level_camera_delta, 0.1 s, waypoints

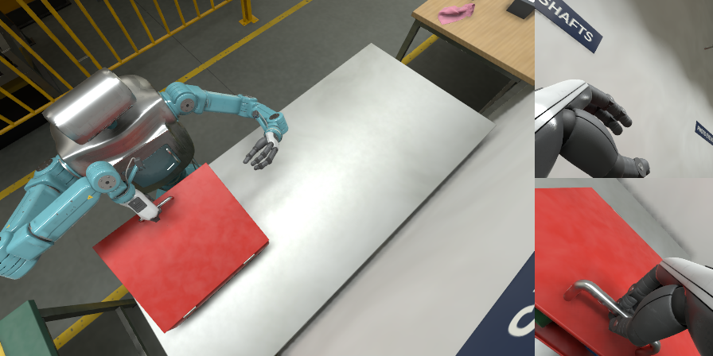R -408 798 226, -17 97 20, 63 26 -73, 0, tips 15 42 123, 21 51 126, 5 49 123. L -80 704 350, -69 3 -72, -54 65 54, 44, tips 15 -17 124, 22 -76 125, 4 -76 125. Base. Camera 1039, -4 92 39, 100 4 0

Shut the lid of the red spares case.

R486546516498500499500t502522490i498481491m500498499 L499500500500500500501t500500500i500500500m500500500 B500499500
